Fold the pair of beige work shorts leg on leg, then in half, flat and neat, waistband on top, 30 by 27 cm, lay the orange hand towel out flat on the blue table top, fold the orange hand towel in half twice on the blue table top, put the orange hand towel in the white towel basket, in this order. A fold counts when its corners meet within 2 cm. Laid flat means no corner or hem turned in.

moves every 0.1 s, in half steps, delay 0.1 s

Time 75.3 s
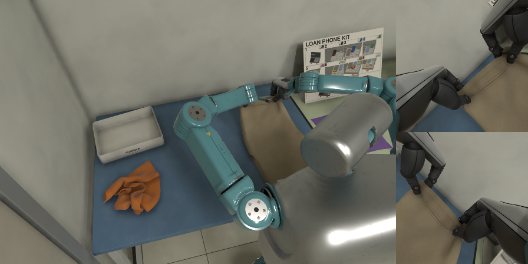C548 R573705481486598516465480592002t517534625i521552626m503550626e661663431 L540705474506598521508520402000t516464624i522449626m505451625e485645392

R507486481504500500500 L503486479504500502500
R505490489 L501490487
hold
hold
hold
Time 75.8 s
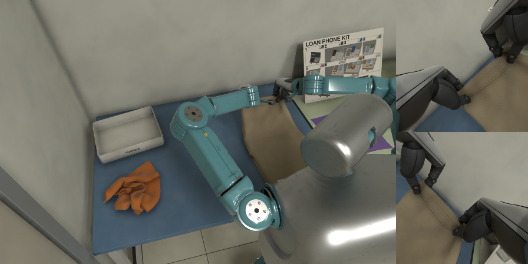C548 R574703477485597518465478591002t517534625i521552626m503550626e662662431 L540702471506597523507522403000t516464624i522449626m505451625e484644390

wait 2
B497500500
B487500500
B473500500
B459500500
B449500500
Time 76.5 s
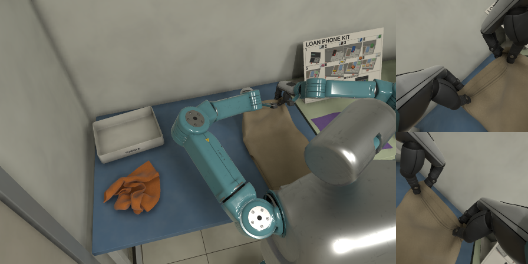C548 R576703468485597518465478591002t517534625i521552626m503550626e664662420 L543703461506597523507522403000t516464624i522449626m505451625e487644380

B443500501
B440500501
B441500500
B446500500
B454500500
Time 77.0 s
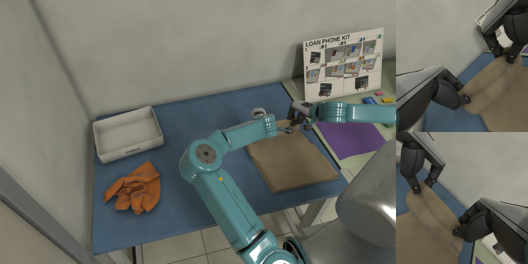C548 R583702436485597518465478591002t517534625i521552626m503550626e671662390 L550702429506597523508522403000t516464624i522449626m505451625e493644349

B465500500
B479500500
hold
hold
hold
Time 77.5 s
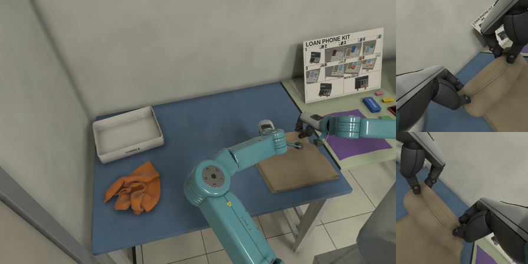C548 R586703427485597518465478591002t517534625i521552626m503550626e673662380 L552702420506597523508522403000t516464624i522449626m505451625e496644339

hold
hold
hold
R500500500 L500500500
R500500500 L500500500
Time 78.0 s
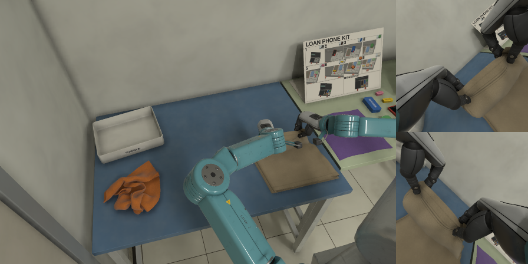C548 R585703427486597518465478591002t517534625i521552626m503550626e673662380 L552702420506597523508522403000t516464624i522449626m505451625e496644339

hold
hold
hold
hold
hold
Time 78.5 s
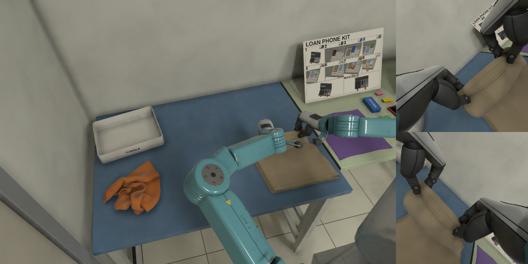C548 R585703427486597518465478591002t517534625i521552626m503550626e673662380 L552702420506597523508522403000t516464624i522449626m505451625e496644339

hold
hold
hold
R503504495502500501500 L501504494502500501500
R503508488504500502500 L503508488504500500500
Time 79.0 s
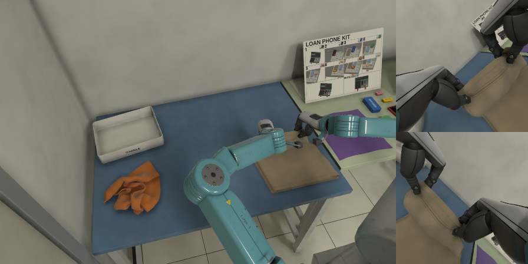C548 R585703426485597519465477591002t517534625i521552626m503550626e674662380 L552703420506597523508523403000t516464624i522449626m505451625e496644339

R505514485506500501500 L503514484506500501500
R505516485506500501500 L501516483505500503500
R504518482506500501500 L502520481505500503500
R505520480505500503500 L503520479506500501500
R506522478507500503500 L504522478508500502500
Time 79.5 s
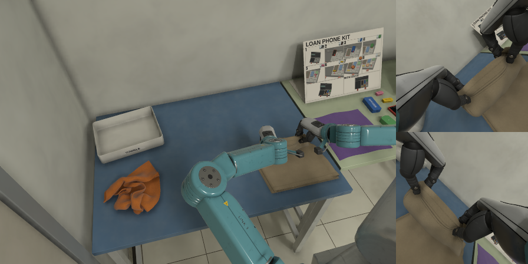C548 R586706422484596523465473590002t517534625i521552626m503550626e675665379 L553706416505596528507527404000t516464624i522449626m505451625e494646339

R506524477508500502500 L506522478508500502500
R506524477508500502500 L506526478508500502500
R506526477508500502500 L505528476508500502500e498516504
R506528477510500502500 L505528476509500504500
R506528477510500502500e506518496 L505528476509500504500
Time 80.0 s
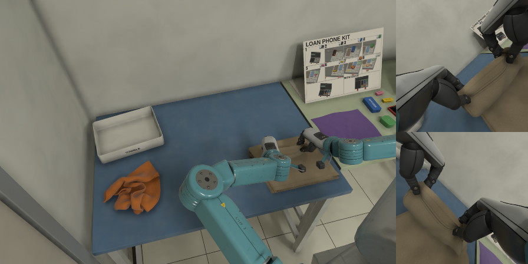C548 R588714416482593532466464587002t517534624i521553626m503550626e678672379 L554714410503593536507536407000t516464624i522449626m505451625e492651339

R506528478508500502500e503516497 L504530478508500502500
R506530478508500502500e503520497 L504530478508500502500
R506532478508500502500 L503532479508500502500
R507528481508500502500t503540480 L505530480507500503500
R507528481508500502500 L502528481507500503500
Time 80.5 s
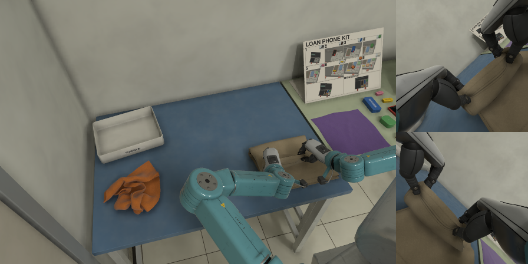C548 R589721411481590539467457584002t517535624i521553626m503551626e679677378 L555721404501590543506543410000t516464624i522449626m505451625e492658341

R506528483506500501500 L503528484508500502500
R505528485506502501500m503485492 L503528484506500501500
R505526485506502501500 L503528484505500503500e507520508
R504524486505500503500 L501524487505500503500
R503522488505500503500t503540479i497470484m503485491 L501522489505500503500
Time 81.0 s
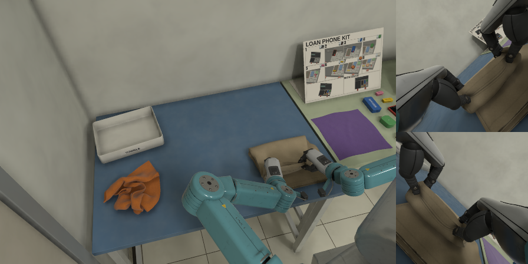C548 R590728407480587544468452581001t517535625i521553626m502550626e679684377 L556728400500587548505548413000t516464624i522449626m505451625e493665343

R502520490504500500500 L501520489504500502500
R502516490504500500500m503484491 L500516491504500502500
Re500500500 L500510496
hold
hold
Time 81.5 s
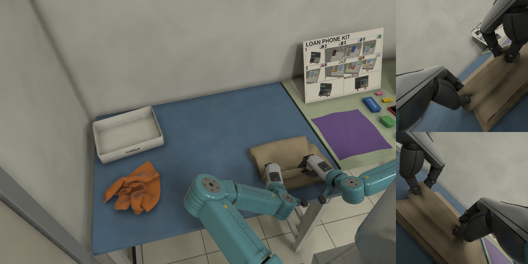C548 R590731405479586547468449580002t518535625i521553626m503550626e679686376 L557731399500586551505551414000t516464624i522449626m505451625e494668343

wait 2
R500504500 L499504497
R501508498 L500508496
R502512496 L501512494
R503512497 L501512494
R502512496 L501512494
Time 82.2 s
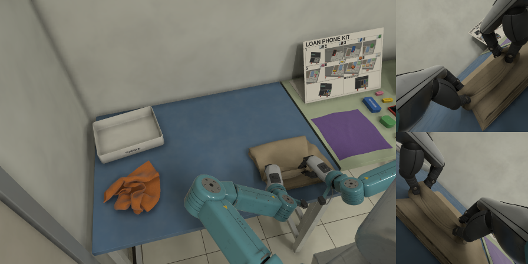C548 R590733404479586547468449580002t518535625i521553626m503550626e679687376 L557733398499586551505551414000t516464624i522449626m505451625e494670343

R502510496 L500510496
L499508497
hold
R502502501
hold
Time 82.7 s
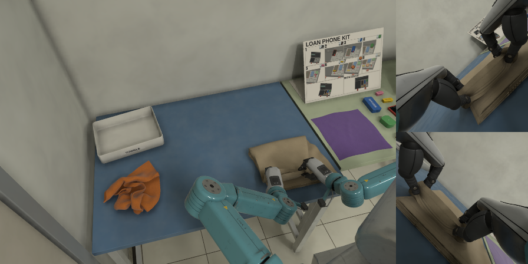C548 R591734404479586547468449580002t517535625i521553626m503550627e679688376 L557734397500586551504551414000t516464624i522449626m505451625e494671343

hold
Rt502536483i497474487m502487492 Lt504465483i497524488m500511494
Rt500518493i499490495m501500497 Lt501483493i499507496m500498498
Rt498497499i500509499m501516500 Lt499504499i500487501m499483501
Rt497489500i499516499m500515499 Lt499512500i500482501m497480501
Rt497486500i499516498m501516499 Lt499516501i499480500m497482500
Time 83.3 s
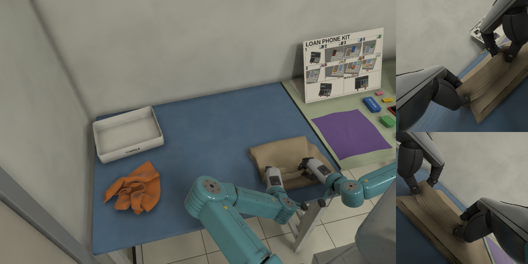C548 R591735404479586546468449580015t516532624i521562626m504563626e679688376 L557735397499586551505551414013t516466623i522439626m505437626e494671343

Rt498488500i499513498m500508499 Lt499511501i499489499m498488499
Rt500496500i500504500m500503500 Lt500504500i500497498m498493498
Ri500499501 Li500501499
Rt500504500i500502501 Lm500499500
Rt501512498i500498499m500497499 Lm500501500
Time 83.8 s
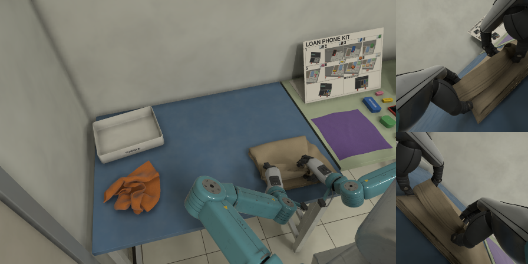C548 R591735404479586547468449580033t515523624i521572625m504570625e679688376 L557735397499586551504551414034t515477624i521429625m503425624e494671343

R500498500498500499500t501517496i500493498m500495498 L501498498498500499500m500502500
R501496498494500499500t501514497 L501496498496500498500m500503500
R500494496492500498500t500506499i500496500m500498500 L502494496493500497500m501503501e500484500
R500492496490500498500t500499501i500501501 L502492496490500498500
R501492494488500497500t499496502 L503492495488500497500
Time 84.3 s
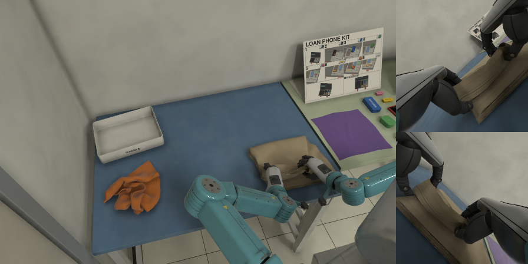C548 R591733403480589542468454583013t516538622i521567624m504566624e679687376 L557734396501589546505546412032t515477624i521430625m504429625e494668343

R502494492486500496500 L501494494487500499500m500501500
R502496490486500498500t500497501i500501500 L502494490486500498500m500501500
R503496488487500499500t500498501m500499501 L503496488486500496500
R503498484488500497500t500498501i500501501e501484503 L503498484486500496500
R505498480486500496500t500498500 L503500479486500498500
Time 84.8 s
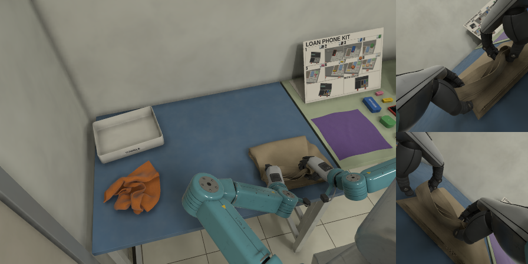C548 R592733400482593531467464587019t515533624i521568625m504565625e680684377 L558733393503593535506535407032t515477624i521430625m504430625e492665342

R505500476485500495500t500499500 L506500477486500498500
R508500473484500497500m500499500 L507500475486500496500
R506500472486500498500 L506500472486500496500
R506500472486500496500 L506500472484500497500e501488498
R505498474486500496500 L505498474486500498500e503484499
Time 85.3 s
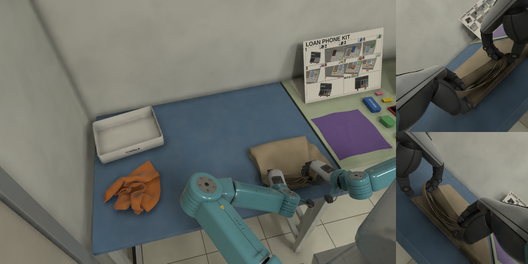C548 R593733392485597519466477591020t515532624i521569626m504564625e680682377 L559733385506597523507522403032t515477624i521430625m504430625e492662341

R505494474488500497500t500495501i500499500m500503500 L505492474488500497500
R507488475490500498500t500492501i500501500m500506500 L505488474490500498500
R506480478490500498500t500493500m500505500 L504480478490500498500
R503476484490500498500 L503476484492500498500
R502476492492500498500e500476504 L502476490494500499500
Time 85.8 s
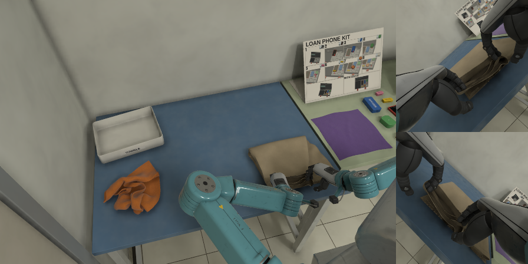C548 R595729386487599509465487593030t515524624i521570626m504570625e681679377 L561729379508599514508513401032t515477624i521430625m504429625e491658340

R501476498 L502476496494500499500
R500476500496500498500 L500476500
R500476500 L499474502496500498500e502476492
R499476502498500499500 L499474502m500502499
R498476504497500501500 L500476504498500499500
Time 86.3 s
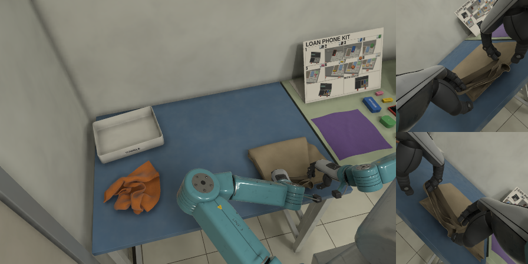C548 R595723386488599506465490593031t515524624i521570626m504570625e681674377 L561722379509599510508510401032t515477624i521430625m504430625e490653338

R497478505 L499478506m500501500
R498476508498500499500 L498478508498500499500
R498476508498500499500 L498476508498500499500
R498478508498500499500 L498478508
R498480508498500499500 L498480508497500501500
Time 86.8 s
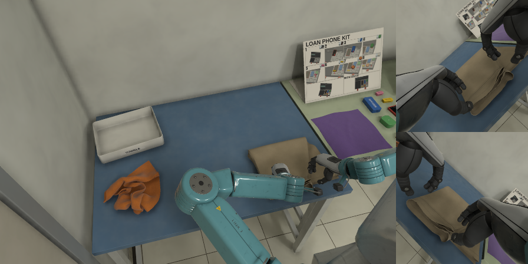C548 R594717387488599504465492593031t515524624i521570626m504570625e681670377 L561717380509599509508508401032t515477624i521430625m504431625e489649336

R498482510498500499500 L498482510
R498484510 L498482510498500499500
R499488506 L497488507
R499494502
hold
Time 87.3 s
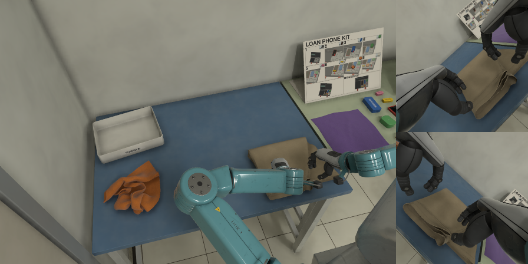C548 R594713389489599503465493593031t515524624i521570626m504570625e681668377 L560713382509599507508507401032t515477624i521430625m504431625e489648335

hold
B496500500
R500500500 B484500500
B470500500
R501496494500500500500 B464500500
B469500500
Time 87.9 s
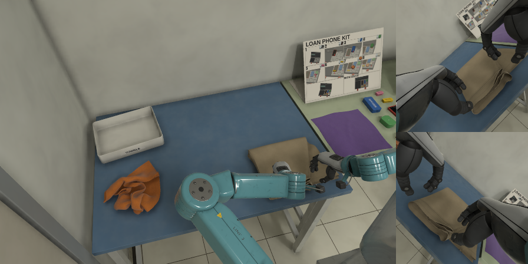C548 R595713383489599503465493593031t515524624i521570626m504570625e682668371 L561713376509599507508506401032t515477624i521430625m504431625e490648329

B483500500
R499504506
L500502504
hold
hold
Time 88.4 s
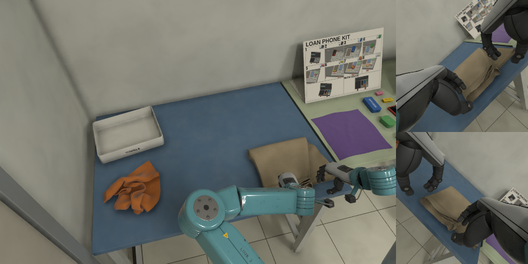C548 R597713375489599503465493594031t515524624i521570626m504570625e684668363 L563713368509599507508507401032t515477624i521430625m504431625e492648321

hold
hold
R500504500506500501500t500498500i500502500m500501500 L500504500506500501500t500502500i500498500m500497500
R498508499512500503500t500495500i500505500m500505500 L498508499512500503500t500505500i500495500m500494500
R497512501518500504500t500495500 L498512499516500503500
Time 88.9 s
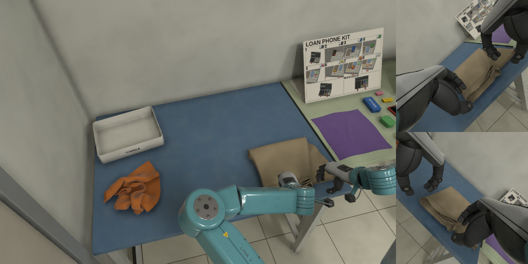C548 R597714375488599506465490593032t515523624i521571626m504571625e684669363 L563713368509599510508510401034t515478624i521428625m504429625e492648321

R497514503520500505500 L499514502520498505500
R497516501522500506500 L499518502523498506500
R498518504523502506500 L499520502526500505500
R496520505528502506500 L498520504526500505500
R496522505528502506500 L496522505528498506500e518528519
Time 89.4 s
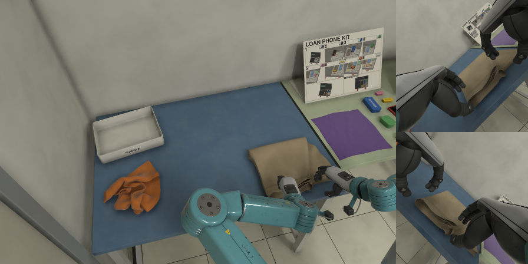C548 R596717376484596525467471590041t515519624i521575626m504575625e683675363 L563718369504595530507530405042t515482624i521425625m504425625e494655325

R497524505530500507500 L497524507530498507500
R498526508530500507500e492532498 L498524508530500507500
R496526509530500507500e489534499 L498526508530498507500
R495526511530502507500e487536499 L496526509530498507500
R498526510530502507500e489536495 L498526510531500505500e517554512
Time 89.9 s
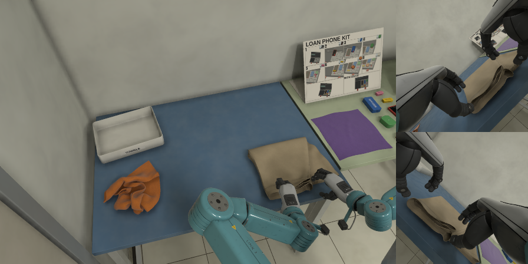C548 R595723379479584549470446579041t515519624i521575626m504575625e680684363 L562723372499584554506554416042t515482624i521425625m504425625e500665330

R498524510529500509500e490534493 L496526509531500505500e509566504
R497524512529500509500e492534494 L496526509527498504500e503570499
R497524512526500510500e490532493 L495524511525500503500e499568493
R497522512523500508500 L497522512525500503500e497562488
R499522511520500509500 L495520511523500502500e498556486
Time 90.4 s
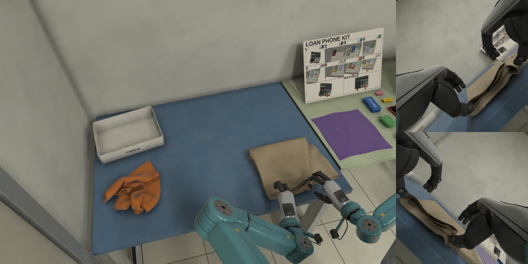C548 R594729383473568569475426563041t515519624i521575626m504575625e677693361 L561729375496568573504573432042t515482624i521425625m504425625e500682329

R499520511516500508500 L497518512519500502500e499546488
R499516511513500506500 L498516510515500500500e500534491
R499508506508500502500 L497510505509500500500e501520494
R499502502504500502500
R500500500
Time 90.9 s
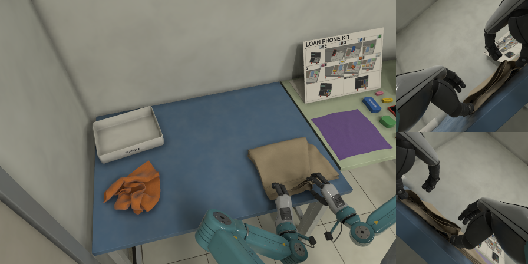C548 R594732385470558576479418554041t515519624i521575626m504575625e676696360 L560732378495557582504582443042t515482624i521425625m504425625e500689327

R500500500500500500500
hold
R501498503 L501498503
R499498506 L500496504e495502496
R498496510 L498494508e491506491
R497494512 L497492512e489506491
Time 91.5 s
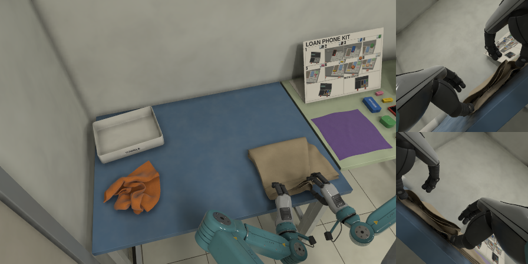C548 R594732386470557576479418553041t515519624i521575626m504575625e676696360 L560732378495557582504582443042t515482624i521425625m504425625e499690326

R496496514 L496492514e488504492
R498498514 L495494515e491506491
R497498516 L497498516e491506491
R496498518 L496500518e493508492
R496500518 L496500518e494504495
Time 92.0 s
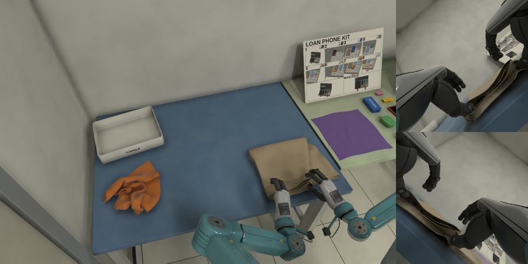C548 R593731390470557576479418553041t515519624i521575626m504575625e676694361 L559730382495558582504582443042t515482624i521425625m504425625e497691324

R496502518 L494500517
R496500518 L496500518
R497500516 L496500518
R495500515 L498500514
R496500514 L497500512
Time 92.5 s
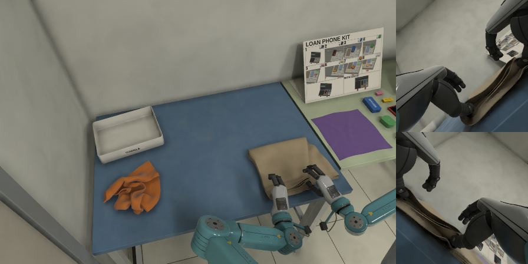C548 R592731394470557576479418553041t515519624i521575626m504575625e676694361 L558731387495557582504582443042t515482624i521425625m504425625e497691324

R498500508 L498500508
hold
hold
R500502500
Rt501499501
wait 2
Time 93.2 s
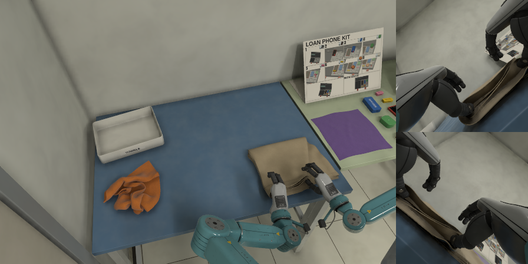C548 R592732396470557576479418553042t516518625i521575626m504575625e676693361 L558731388495557582504582443042t515482624i521425625m504425625e497691324

L499500502
Rt500507500i500494500m500495500 L500500500t500495500i500504500m500505500
R500502500 L499502497
R501504498t499506500i500494500m500495500 L500504496t500495500i500504500m500505500
R502506496t499506500i500494500m500495500 L499506497t500496500i500504500m500505500
R502506496t500506500i500494500m500495500 L501506498t500497500i500504500m500505500
R501506498t500506500i500494500m500494500 L502506496t500497500i500504500m500505500
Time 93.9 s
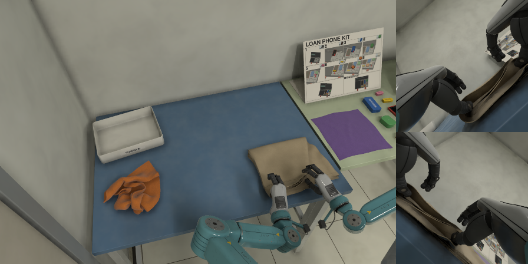C548 R592732395470557576479418553025t515527625i521566626m504568626e676694361 L558731388495557582504582443029t515476624i521430625m504432625e497692324

R501504498t500506500i500494500m500494500 L500506496t500496500i500504500m500505500
R502504496t500506500i500494500m500494500 L500506496i500504500m500505500
R502506496t500506500i500493500m500494500 L500506496t500496500i500504500m500505500
R502506496t500507499i500493499m500494499 Lt499496500i500504500m500505500
R501506498t500507499i500493499m500494499 L501504498t499496500i500504500m500505500
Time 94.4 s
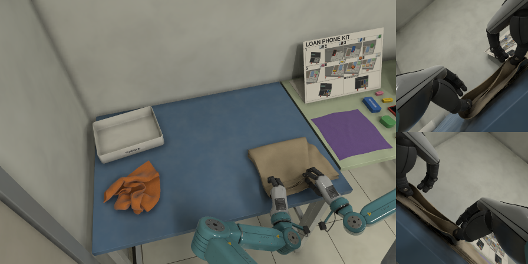C548 R592734395470557576479418553009t515534625i521558626m504560626e676695361 L558733387495557582504582443019t516471624i521436625m504439625e497693323

R501506498t500507499i500494499m500495500 L501506498t500496500i500504500m500505500
R501506498i500494499m500496500e495498502 L500506496t500496500i500504500m500505500
R502504496t500506500i500493499m500495500 L500504496t500496500i500504500m500505500
R501504498t500503499i500495499m500494500 L499504497t500496500i500504500m500506500
Ri500498499m500494499 Lt500496500i500504500m500506500
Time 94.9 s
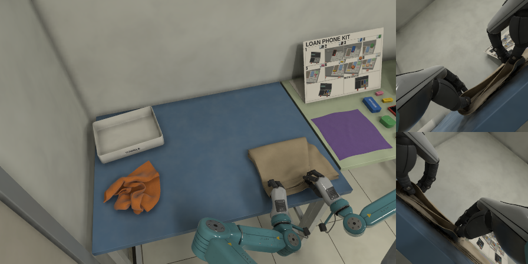C548 R593735394470557576479418553000t515538626i521552626m504553626e675695361 L558734386495557582504582443004t515465624i521443625m504447626e497694323

R500502500t500510497i499494498m500497498 Lt500495500i500504500m500505500
Rt501518494i499490496m501497497 Lt500495500i500505500
Rt502526491i498486494m501495496 Lt500494500i500505500
Rt502526490i498485493 Lt500492499i500506499
Ri499484493m500494497 Lt500495499i500505499
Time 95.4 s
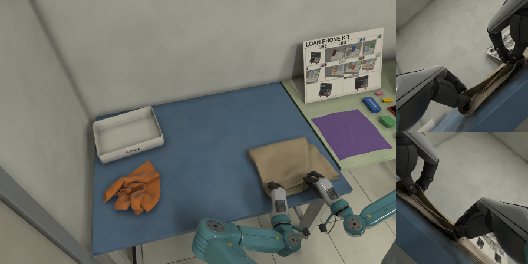C548 R593735394470557576479418553000t514539625i518551626m504551625e675695361 L558734386495557582504582443000t515462626i521447626m504451627e497694323

Lt500487496i499508497m501505497
Lt501480493i499512495m501508496
Rm501494497 Lt502475490i498515494m501509495
Ri494487494
hold
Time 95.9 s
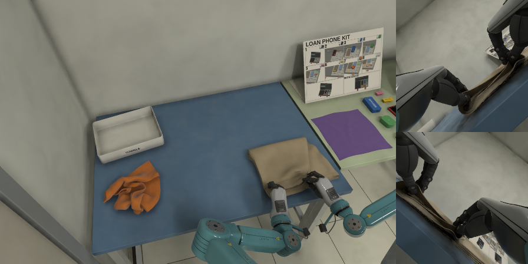C548 R593735394470557576479418553000t515542625i526549625m504550625e675695361 L558734386495557582504582443000t515461626i520448626m504452626e497694323

Li500515493
R500498500 L500498500
R500492500 L499492502
R500482500498500499500 L500486504498500499500e497484505
R501476503 L499480506497500501500i503516494
